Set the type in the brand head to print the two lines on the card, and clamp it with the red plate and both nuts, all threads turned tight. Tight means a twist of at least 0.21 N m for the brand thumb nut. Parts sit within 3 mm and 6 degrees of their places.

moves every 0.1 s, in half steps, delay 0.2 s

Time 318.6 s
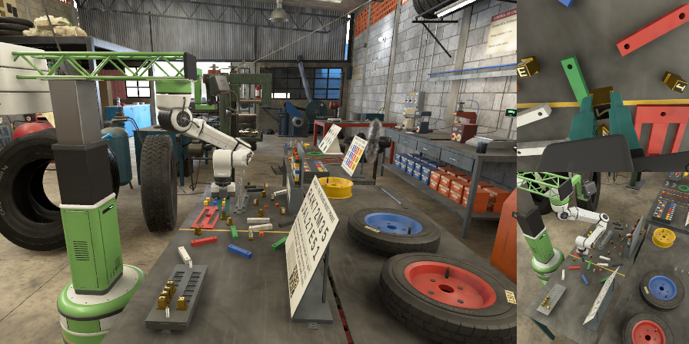C514 R465615539500600500400500490017e482564620

R476496374497506499500e564488346
R475494376497506499500e554474351
R472494376497506499500e528488353
R468494371498506501500e506502354
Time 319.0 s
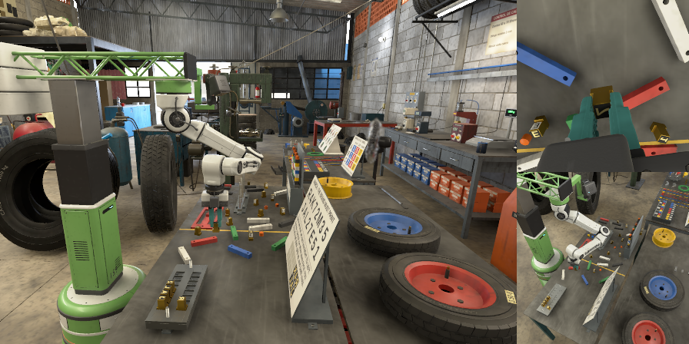C514 R460615512500600500400500494017e495565586

R465494370498506501500e492500357
R463494371497506499500e483492361
R459496373497506499500e474486366
R457496372497506499500
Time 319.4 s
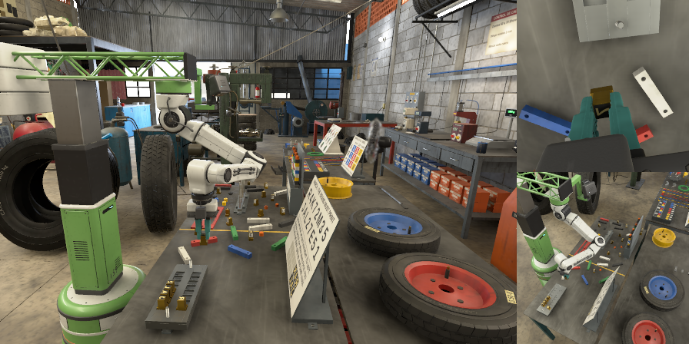C514 R452614484500600500400500499017e494565555

R456496375498506501500
R458498383498506501500
R465510406497506499500
R476522434
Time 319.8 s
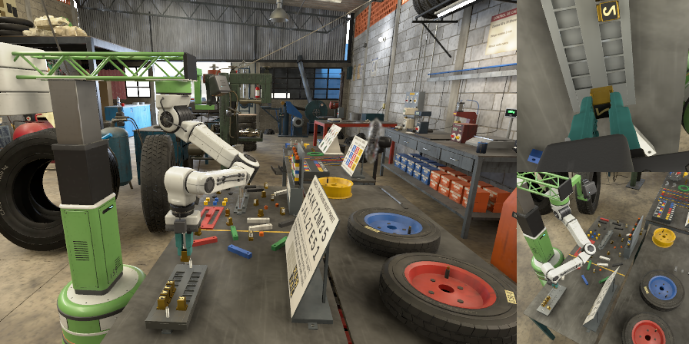C514 R442614458499600501400499503017e484562528

R490538462e478502473
R498548483e488510493
R504542496
R502526499
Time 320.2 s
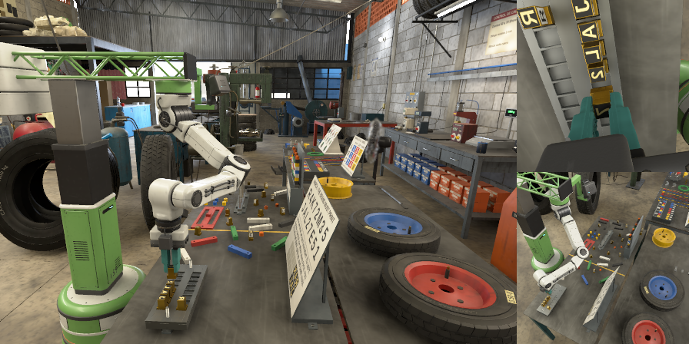C514 R439621448500600500400500504017e478562521

R503512501
hold
hold
R500498500
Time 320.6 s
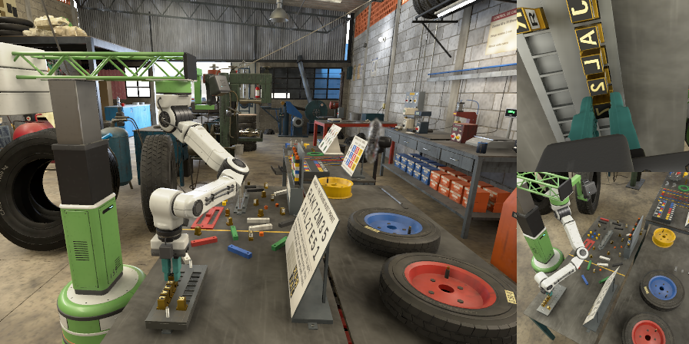C514 R439625448500600500400500504017e478564521

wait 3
R500500500500502500500
R500506500
R500512500
R500510500
hold
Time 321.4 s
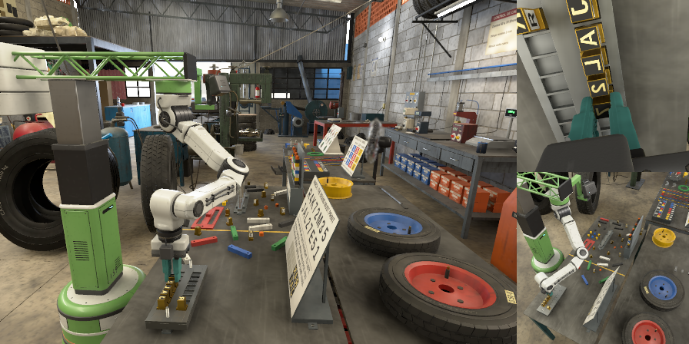C514 R439627448500600500400500505017e478565522

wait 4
R498502501
hold
hold
R498502501500500500510
R498502501500500500509
hold
hold
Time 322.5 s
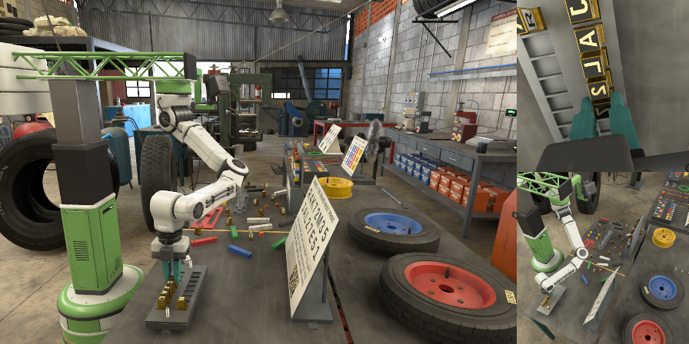C514 R439627448500600500400500505020e477565522

hold
hold
R500492500
R500480500
R502466504500498500506
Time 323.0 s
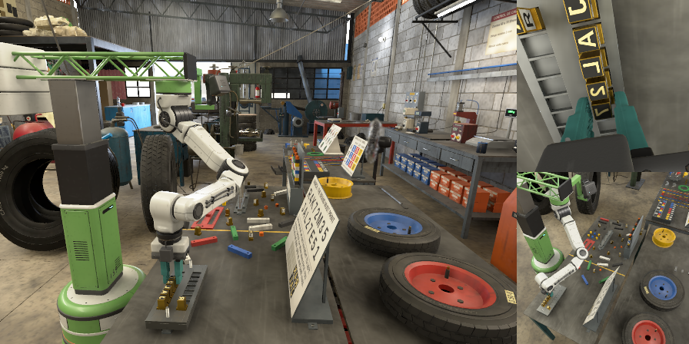C514 R439627448500600500400500505026e477565522

R507452510500494500500
R519452529500484500500
R535466557500470500500e536500551
R549484585501456502500e543514582
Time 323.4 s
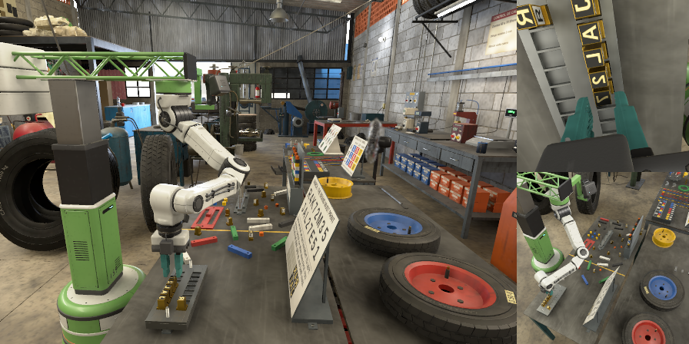C514 R440619450500600499400500502026e481563524

R560498604503444501500
R564506611502440499500
R563510609500442500500e535514621
R563510609500442500500e532502623
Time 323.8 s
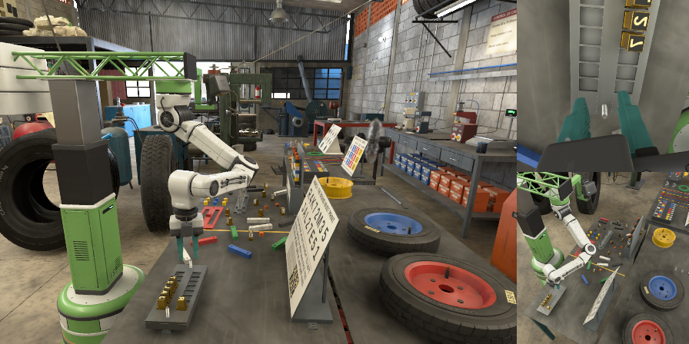C514 R451616469500600500405500467032e489568546

R567510612503440501500e515510631
R567510612503440501500e509500632
R565510609501442502500e506488629
R563508609500442500500e490494630
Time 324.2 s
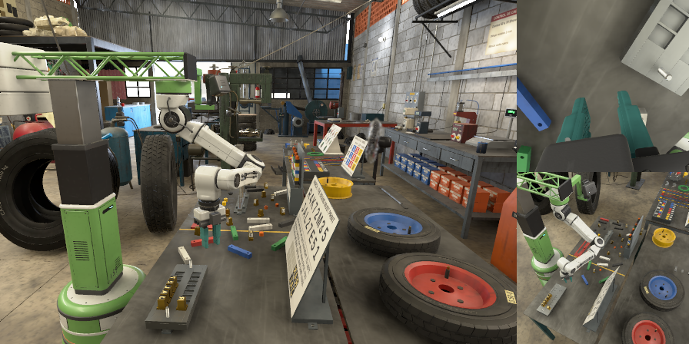C514 R465618492500600499428500430032e493569573

R565508613502440499500e471506630
R568510616502438499500e456508629
R568510616501438502500e447504622
R561512606501444502500e447502604
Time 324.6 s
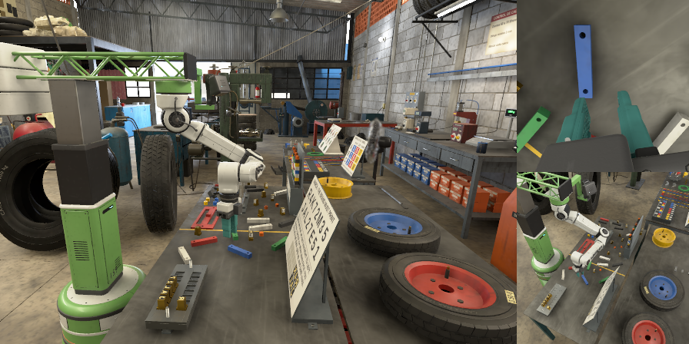C514 R479621516500600499465500406032e488569602

R550518587502454499500
R536520560502468499500
R521518534500482500500
R508514516500492500500
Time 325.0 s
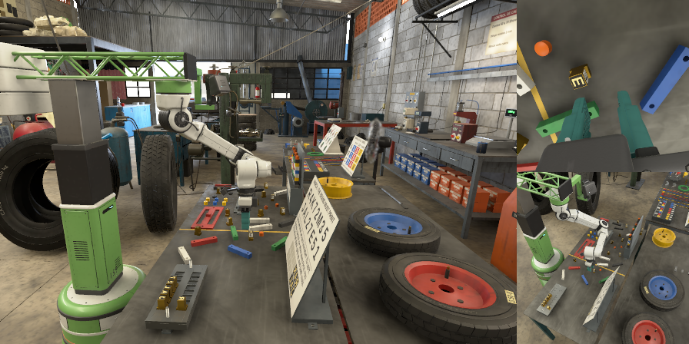C514 R491624537500600500503500400032e478570620

R503508505
hold
hold
hold
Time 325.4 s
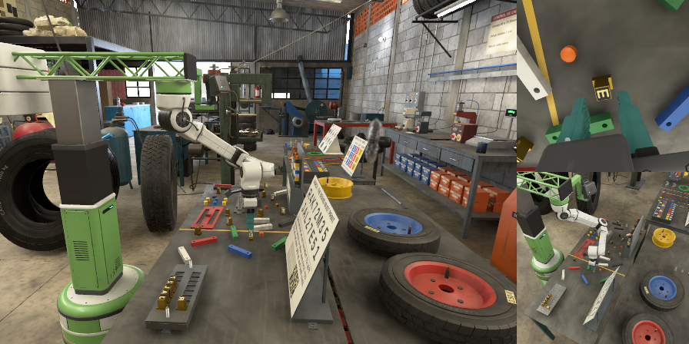C514 R493626540500600500509500400032e476571621

hold
hold
R500498500
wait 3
R499516498500498500500
R499532498
R499536498500498500500
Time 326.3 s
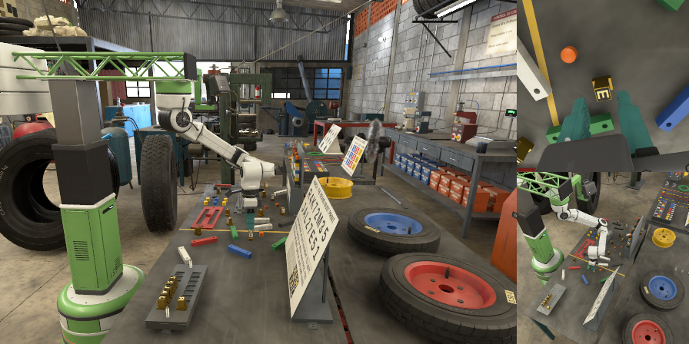C514 R493627540500600500509500400032e475571621

R500530500500498500468
R500522500500500500500
R500512500
R500506500
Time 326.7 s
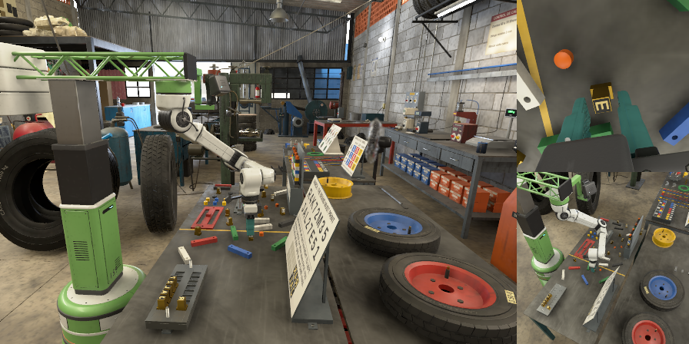C514 R493634540500600500510500401032e473574620

hold
hold
hold
hold
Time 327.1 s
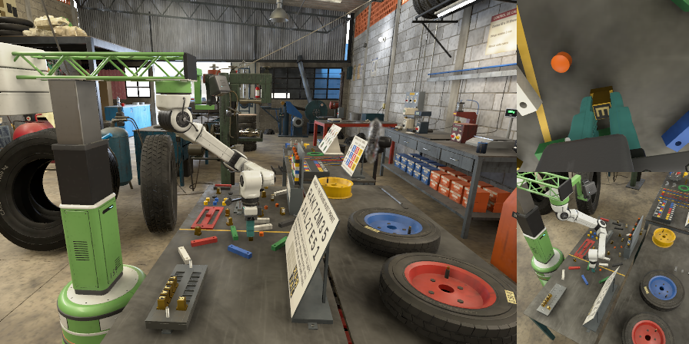C514 R493635540500600500510500400017e473574620

R500488500
R499474498e512486501
R495456494500504500500
R489444483500510500500
R472448458500524500500
R457458430500540500500
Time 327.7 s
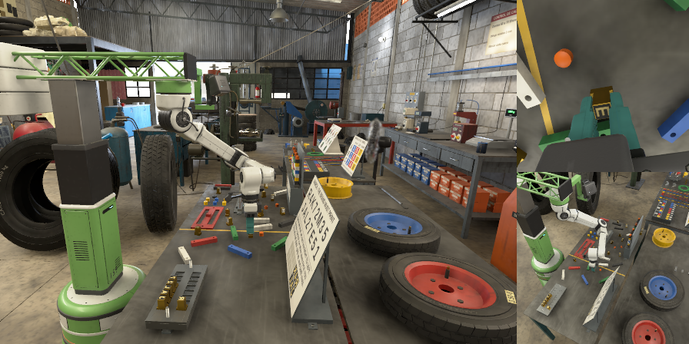C514 R492628539500600500508500400017e477571620

R441472407502552499500e560488410
R434482394500560500500e560488390
R433486392500562500500
R435486396500560500500
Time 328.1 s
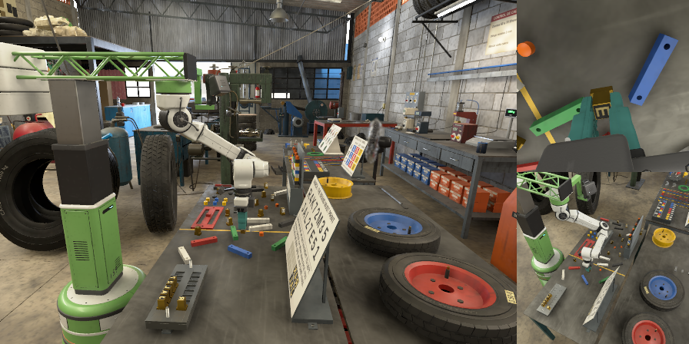C514 R482620523500600500476501403017e488569602

R432486393498560501500
R430486390498562501500e522482364
R429486388498564501500e512474358
R429486388500564500500e500474360
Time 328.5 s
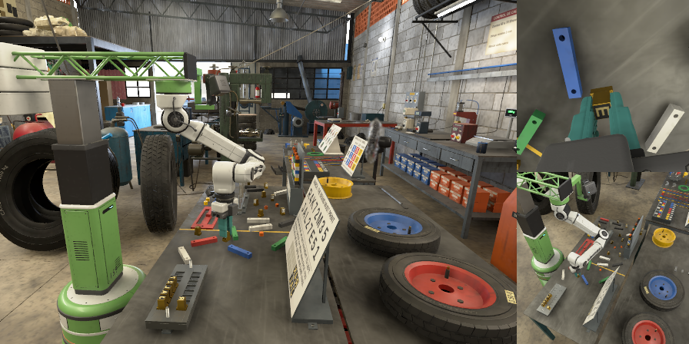C514 R468618500500600500436500423017e495566573

R431486391500562500500e487474366
R434488394497560499500e479472376
R437488395498560501500e470470381
R437492399498558501500e460472388
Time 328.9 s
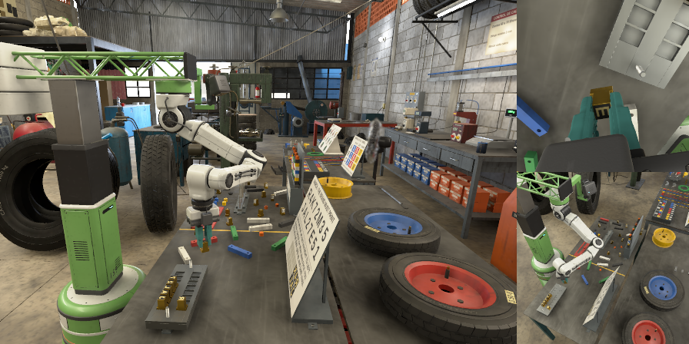C514 R455615479500600501410500456017e494562550

R448508417498548501500e458484411
R464524440497534499500e465498442
R484538468497518499500e478510473
R495546489e487518495
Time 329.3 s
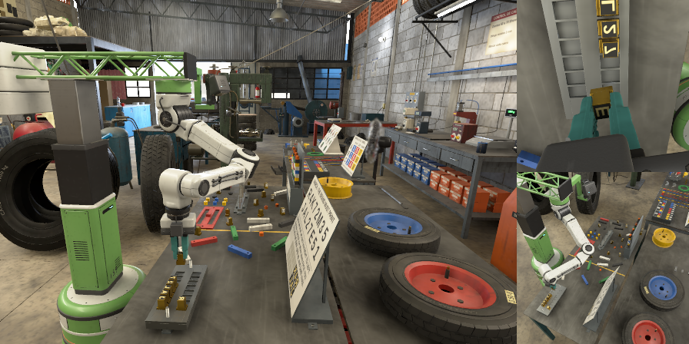C514 R440616457500600501400500499017e485557524

R502540499
R503526501500500500500
R503512501
hold
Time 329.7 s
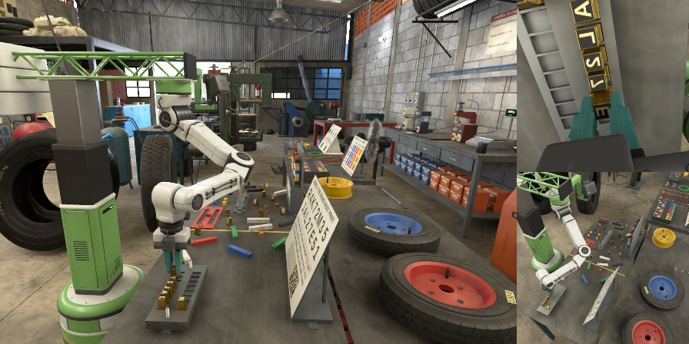C514 R439624454500600500400500504017e482560524

hold
hold
R499500503
R499504503
R500510500
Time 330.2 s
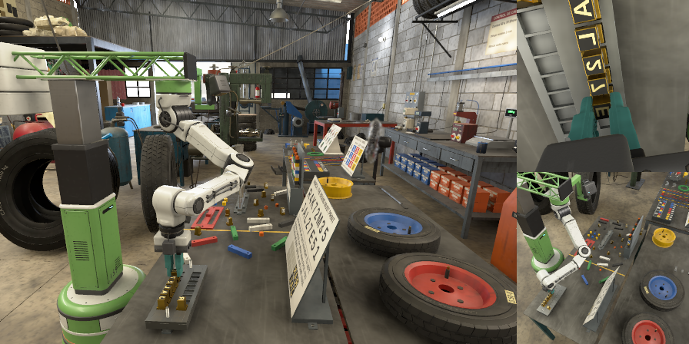C514 R439625454500600500400500504017e482560524

R500514500
hold
R500502500
hold
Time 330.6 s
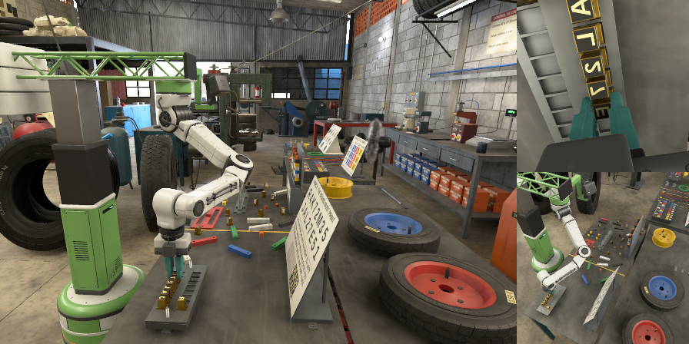C514 R439627454500600500400500504017e482561524

hold
R500502500500500500510
R500502500500500500509
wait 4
R500492500
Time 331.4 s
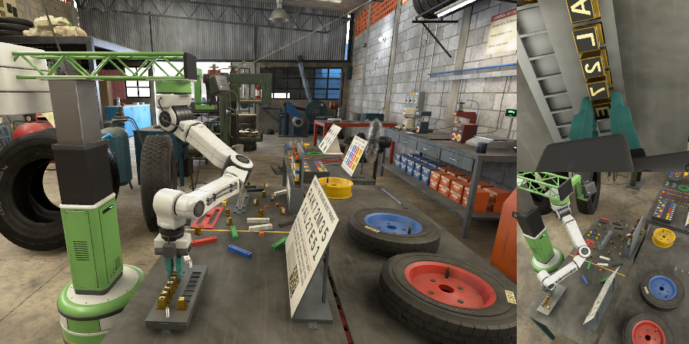C514 R439628454500600500400500505026e482562524

R500480500
R502464504500500500506
R505450511
R514448529500496500500e529476522
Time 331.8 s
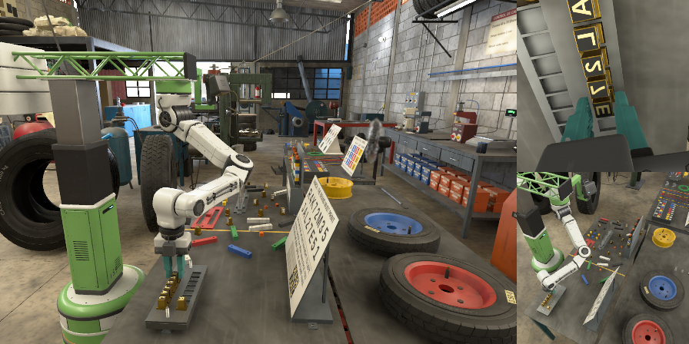C514 R439625454500600500400500504026e483560524

R527460551500492500500
R540478576500490500500
R550494598500488500500
R557502610502486499500e544508617
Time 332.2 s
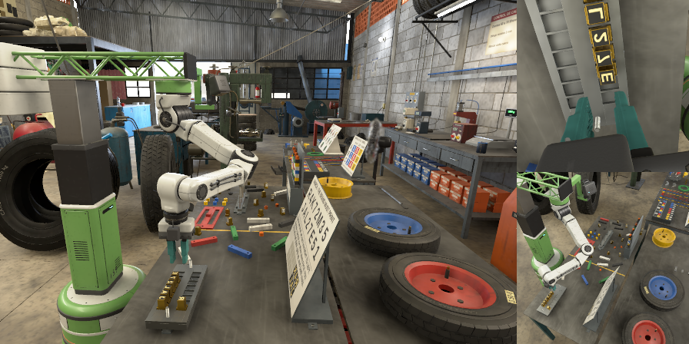C514 R444616462500600499400500501026e490557534

R557502615503486501500e539502624
R556502617501486502500e529500631
R554502618500486500500
R550502616502486499500
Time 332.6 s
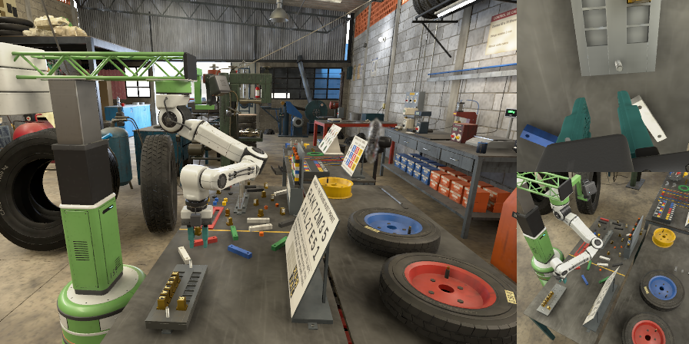C514 R455615486500600500400500491032e498559561

R548504610502486499500
R546504611503486501500e490484632
R546502616503486501500e481476637
R543502619502486499500e467474641
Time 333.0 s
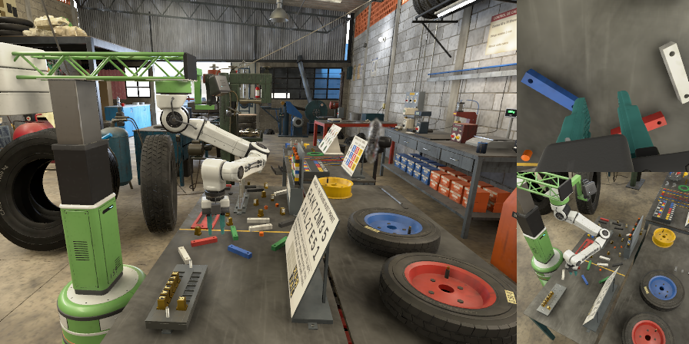C514 R466616510500600499402500480032e498557590

R544502621500484500500e453472644
R542502622500484500500e440466637
R541502623501486502500e430460630
R538502622503486501500
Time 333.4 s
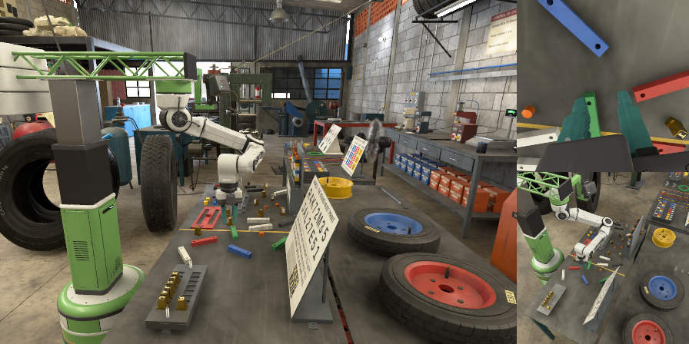C514 R476617536500600499405500469032e488551621

R536502623502486499500
R533502620500486500500
R531502616500486500500
R530502615500486500500e411456568
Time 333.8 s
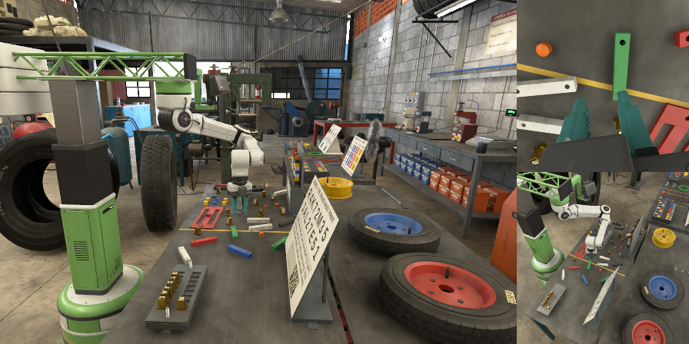C514 R483617562500600500409500460032e469543645

R528502620502486499500
R528502624502486499500e404476550
R525502624500484500500e397502540
R524502624500484500500e406502531
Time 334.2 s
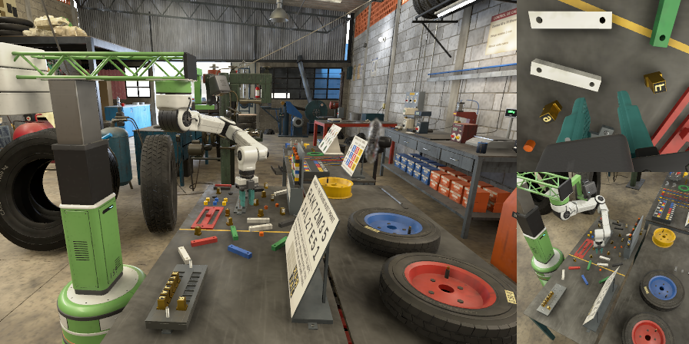C514 R490618588500600500413500450032e449535658

R522504625500486500500
R521506624502486499500
R518510618502486499500
R515518607500488500500
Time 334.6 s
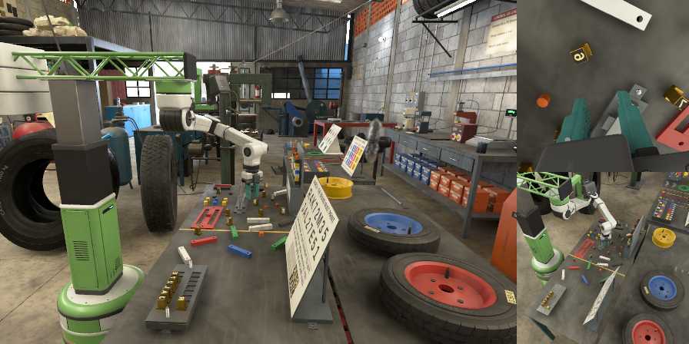C514 R495619615500600500419500441032e432534664

R513526594500490500500e479506502
R508530570500492500500
R503526543502494499500
R502516517
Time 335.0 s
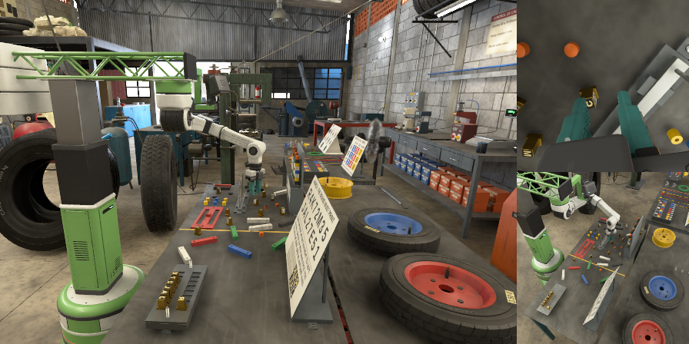C514 R498623636500600500425499434032e426536664

R502506504
hold
R500500500
hold
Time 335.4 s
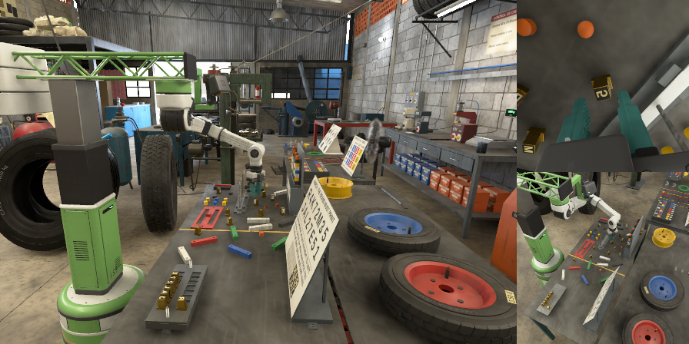C514 R498626640500600500426500433032e425537664

R500508500
R499524498500498500500
R499534498
R499534498
R502526499500500500468
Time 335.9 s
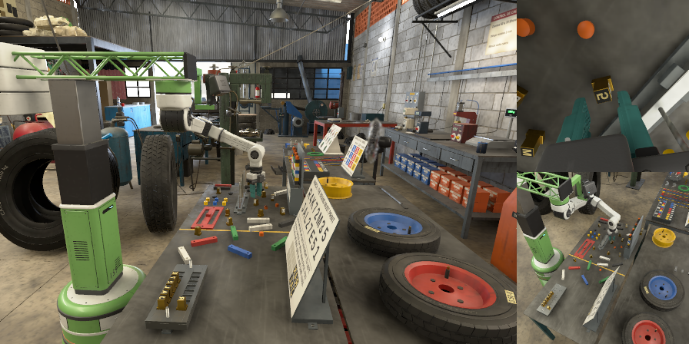C514 R498630640500600500426500432032e426540663

R502516499
R500508500
hold
hold
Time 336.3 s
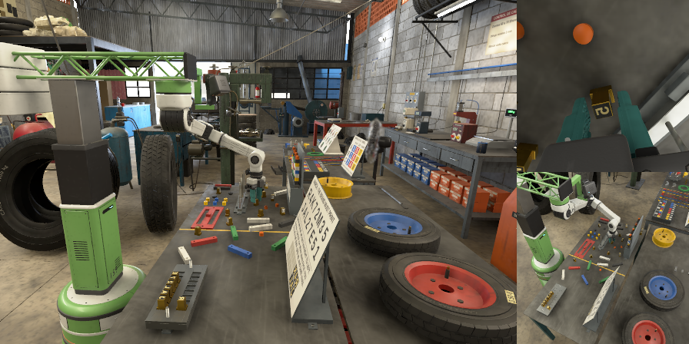C514 R499635640500600500427500432032e426543663

hold
hold
hold
hold
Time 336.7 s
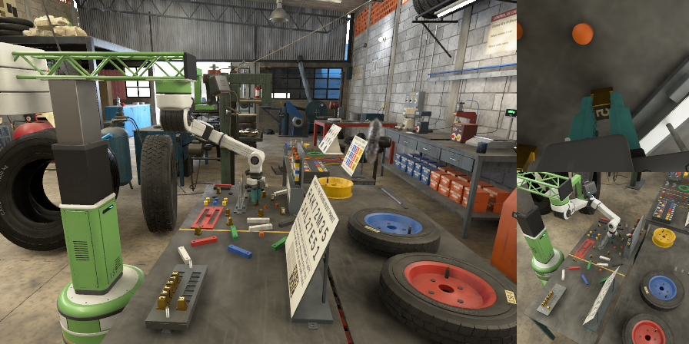C514 R499635640500600500427500432017e426543663

R500488500
R499472498
R496452493e497466508
R494440483500502500500
R487444460500506500500
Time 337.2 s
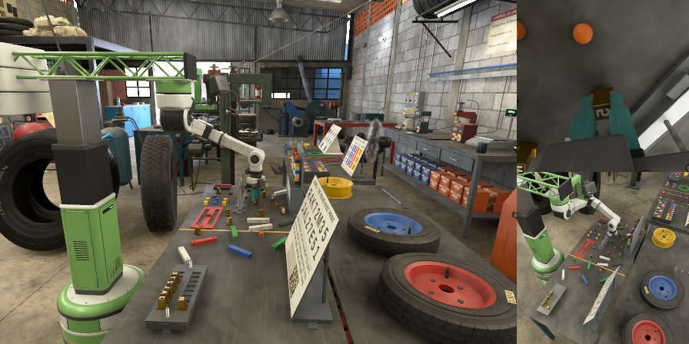C514 R498631640500600500427500432017e426539663

R478456433500508500500
R469468406500512500500
R463478389498514501500e525494497
R461488381498516501500e538500495
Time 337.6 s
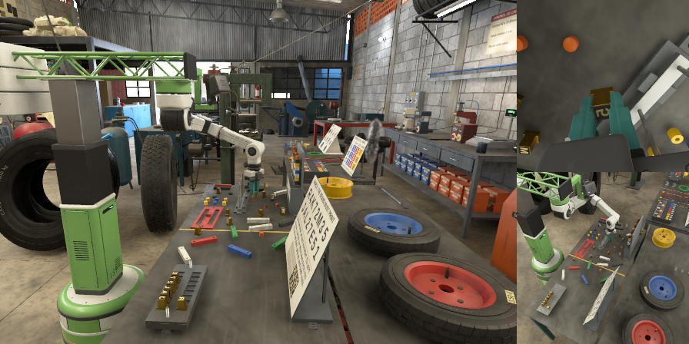C514 R495620629500600500424501436017e426534664

R460492379500516500500
R459494377500514500500
R459494377500514500500
R460494379498516501500
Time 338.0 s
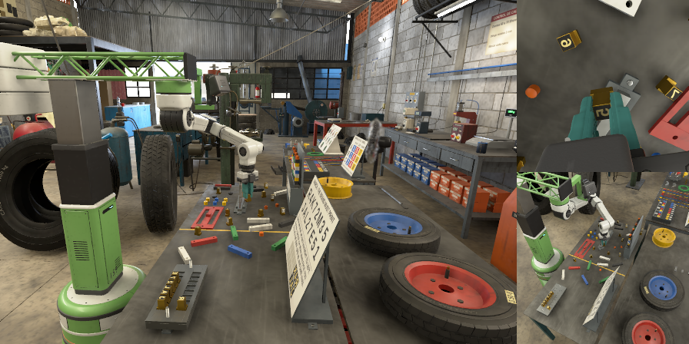C514 R486618603501600500417501445017e436536662

R462494378498516501500
R463494384500514500500
R463494389500514500500
R463494389498514501500
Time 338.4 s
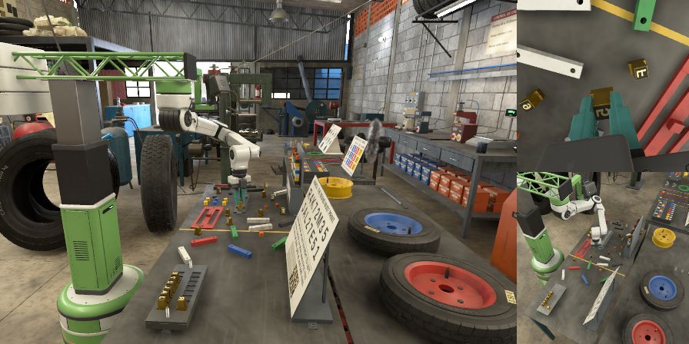C514 R478617577500600500411500455017e455546653

R463496384498514501500
R462496383500516500500
R462496383500516500500e592546370
R461494381500514500500
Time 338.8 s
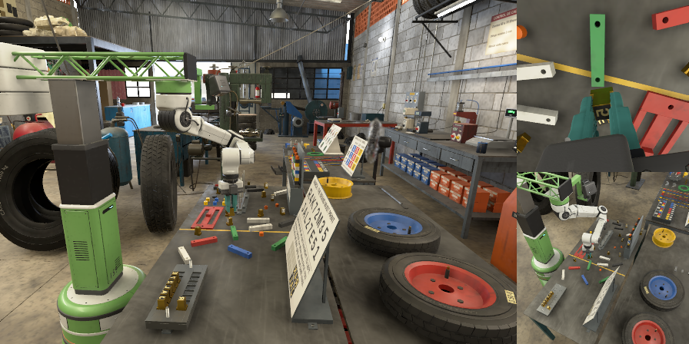C514 R470616553500600500407500464017e476558632

R459494382500514500500e567538351
R460494384500514500500e566508349
R462496387498516501500e553496354
R463494384498516501500e531504355
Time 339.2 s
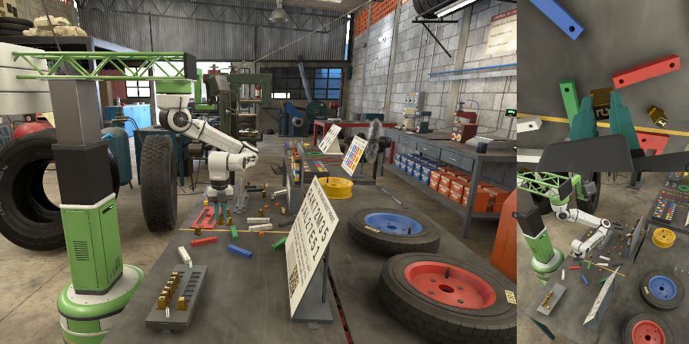C514 R462615528500600501403500475017e492564600

R461494381498514501500e512510353
R460494379497516499500
R460496379497516499500
R459494377498516501500
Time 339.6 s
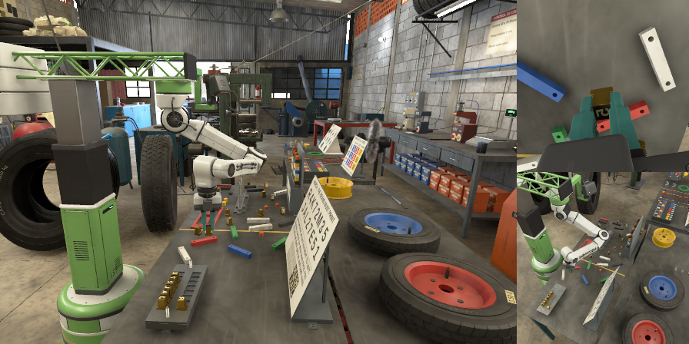C514 R454614502500600501401500486017e496565569

R460494379500516500500
R462496383499514498500e469480379
R466502390497514499500e467476393
R475512412497512499500
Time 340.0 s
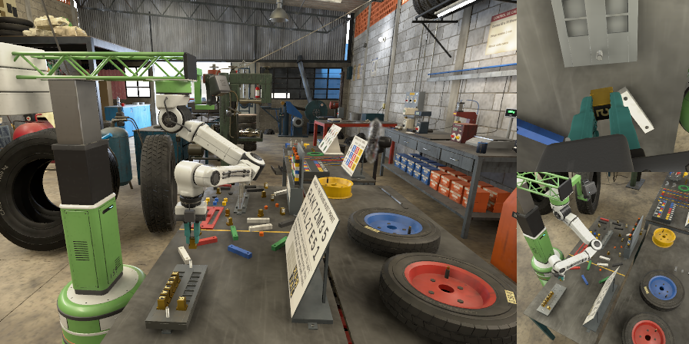C514 R445613476500600501400500497017e490563541

R484526441497508499500
R493540468
R499548489
R502540499
